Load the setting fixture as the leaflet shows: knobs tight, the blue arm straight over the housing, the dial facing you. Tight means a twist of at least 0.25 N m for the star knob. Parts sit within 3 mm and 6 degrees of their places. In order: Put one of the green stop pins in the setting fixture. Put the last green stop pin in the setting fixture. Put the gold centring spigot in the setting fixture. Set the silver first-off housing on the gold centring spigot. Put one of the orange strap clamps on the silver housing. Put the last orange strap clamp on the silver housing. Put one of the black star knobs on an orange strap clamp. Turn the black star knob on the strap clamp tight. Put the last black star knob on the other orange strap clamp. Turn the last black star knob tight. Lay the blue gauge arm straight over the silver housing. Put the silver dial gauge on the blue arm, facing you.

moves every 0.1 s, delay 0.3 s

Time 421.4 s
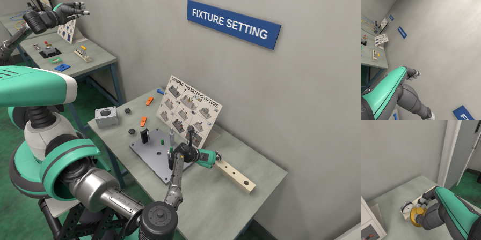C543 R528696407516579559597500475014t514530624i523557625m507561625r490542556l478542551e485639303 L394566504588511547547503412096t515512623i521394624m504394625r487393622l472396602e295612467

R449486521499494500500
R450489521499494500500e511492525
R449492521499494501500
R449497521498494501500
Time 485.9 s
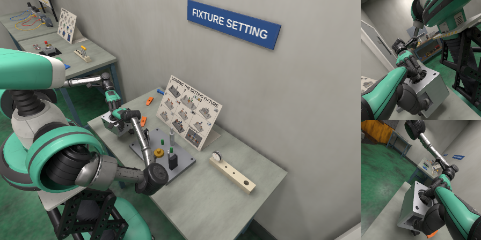C543 R415698458480595522437470572035t514516624i523569626m506563625r490543556l478542551e473671355 L402698477506590456451541577037t515482624i523429626m506431625r490457556l478458551e319655481

L500496499499501499500
hold
hold
R503497493501502500500 L504496495499502498500
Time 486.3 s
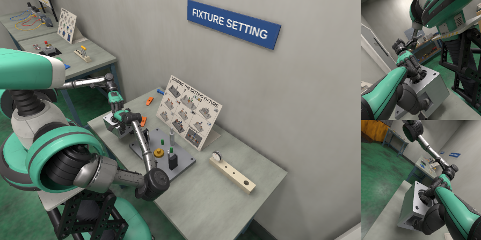C543 R417698454480595522440470575035t514516624i523569626m506563625r490543556l478542551e474671351 L405698475503589455454541579037t515482624i523429626m506431625r490457556l478458551e322657481

R506497488501504500500 L509495490499504499500
R510497482501505501500 L515495485499506499500
R514497478501506501500 L518495481499507499500
R518497474501506501500 L522495477499507499500
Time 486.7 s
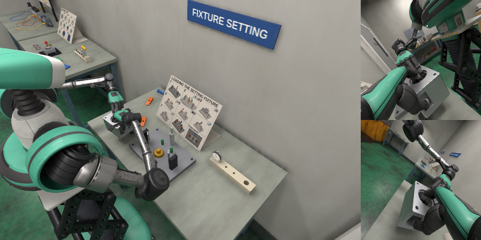C543 R417698454480596522441470575035t514516624i523569626m506563625r490543556l478542551e474671350 L406698474503589455455541579037t515482624i523429626m506431625r490457556l478458551e323657481

R521497472501505500500 L524495474499506499500
R523497471500503500500 L526495472499504499500
R526497470 L527495471498503499500
R527497470501501501500 L527495470e522508498
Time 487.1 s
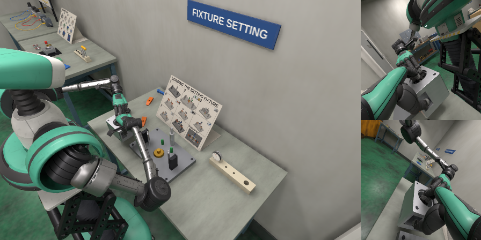C543 R422698446482595524448470580035t514516624i523569626m507563625r490543556l478542551e476670339 L413698467499590456462541583037t515482624i523429626m506431625r490457556l478458551e330661481

R528497470 L527495470
R527498470 L526495470499501498500
R527497470500500500500 L526494470t500467490i500515495
R526498471 L525495471
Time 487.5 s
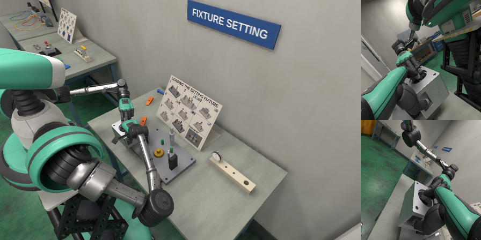C543 R432697435483595525451470582035t514516624i523569626m507563625r490543556l478542551e479664324 L423698456497589455465541584037t515482624i523429626m506431625r490457556l478458551e339665480

R526497473 L525495473
R526498474 L523495474
R526497476t503533491m499486493 L523495475
R526498479 L524495479
